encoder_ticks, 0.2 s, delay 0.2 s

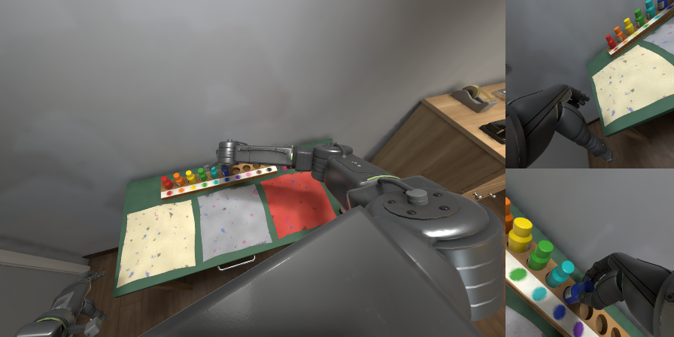R joints 46 32 -70 88 20 -66 68, 567 -139 884, -1 0 -100, 99 -12 -1, 16, tips 13 25 104, 20 53 105, 5 54 105, -9 36 47, -18 35 43. L joints -47 44 13 142 21 -58 31, 300 302 937, 0 0 -100, -100 0 0, 81, tips 13 10 103, 18 -89 104, 3 -90 105, -11 -90 102, -24 -88 86. Torso joints 841. Base. Head -28 55. Camera 116 -33 1500, 51 -27 -82, -47 -88 0
2567,2415,1250,3051,2271,1300,2823,16,13,25,104,20,53,105,5,54,105,-9,36,47,-18,35,43,1516,2547,2199,3663,2284,1384,2405,81,13,10,103,18,-89,104,3,-90,105,-11,-90,102,-24,-88,86,841,0,0,2048,1729,2673

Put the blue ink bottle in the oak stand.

2565,2414,1250,3050,2268,1303,2824,1,14,36,101,19,46,103,5,48,103,-9,36,47,-18,35,43,1516,2547,2199,3663,2284,1384,2405,81,13,10,103,18,-89,104,3,-90,105,-11,-90,102,-24,-88,86,841,0,0,2048,1728,2673
